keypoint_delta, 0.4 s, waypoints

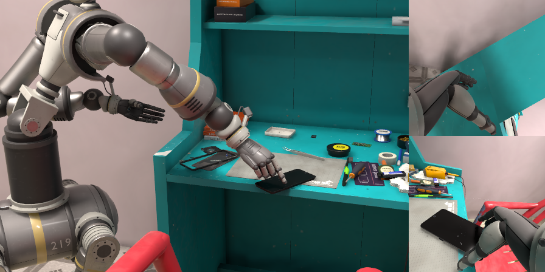R 151 623 1441, 34 90 27, 61 0 -79, 60, tips 13 -11 103, 12 87 104, 5 37 62, -8 34 55, -18 33 50. L -188 579 1892, 73 -4 -68, -63 -43 -65, 81, tips 13 10 103, 18 -89 104, 3 -89 105, -11 -90 102, -24 -88 86. Camera 1407, -1 34 94, 100 3 0

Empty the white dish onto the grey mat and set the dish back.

R556471622459501506498501532t500500500i500502500m500500500r500500500l500500500 L500500500500500500500500500
